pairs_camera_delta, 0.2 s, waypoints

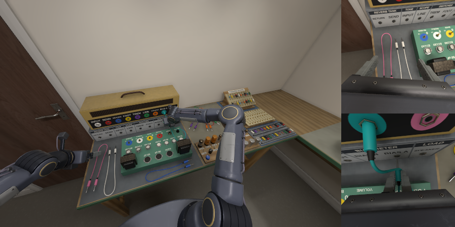R -10 86 887, -14 38 91, 96 -19 22, 13. L -409 200 563, -2 21 98, 100 -3 3, 95. Base. Head -16 41. Camera 725, 0 -75 -66

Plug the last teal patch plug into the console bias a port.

R: position x=-1 y=+7 z=+10 rotation rx=+0.0 ry=-0.1 rz=-0.1 grip=-12 | L: position x=+0 y=+0 z=+0 rotation rx=+0.0 ry=+0.1 rz=+0.0 | base forward=+0 left=+0 turn_left=+0.0 | head pan=+0.1 tilt=+0.0
